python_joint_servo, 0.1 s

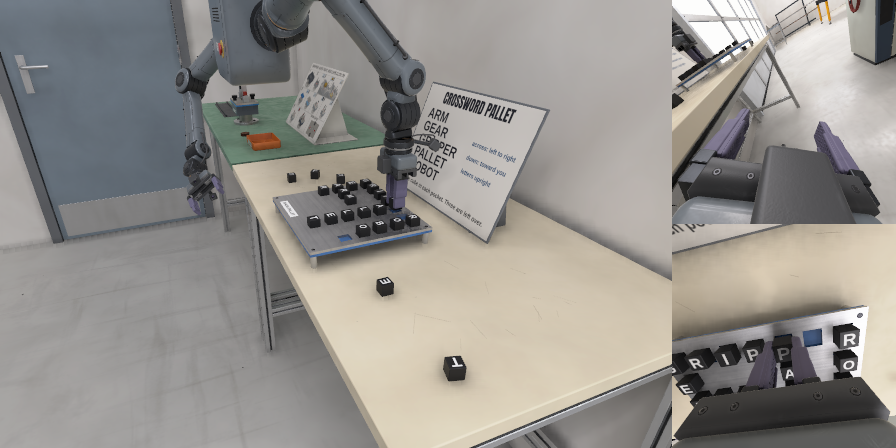R joints 20 113 -64 122 -44 0 -75, 213 -545 908, 0 0 -100, 0 -100 0, 24. L joints -47 35 -58 88 -18 32 -78, -191 -19 769, 8 -98 -20, -79 6 -60, 94. Torso joints 448. Base. Camera -263 -1388 1324, 32 84 -45, 93 -36 -2
right.servo_j([0.356, 1.980, -1.109, 2.130, -0.768, -0.007, -1.310])
right.gripper.move(0.024)
left.servo_j([-0.820, 0.612, -1.021, 1.540, -0.323, 0.551, -1.361])
left.gripper.move(0.094)
torso.move(0.448)
base.move(0.000, 0.000, 0.000)

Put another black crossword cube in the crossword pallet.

right.servo_j([0.354, 1.975, -1.110, 2.127, -0.766, -0.010, -1.310])
right.gripper.move(0.015)
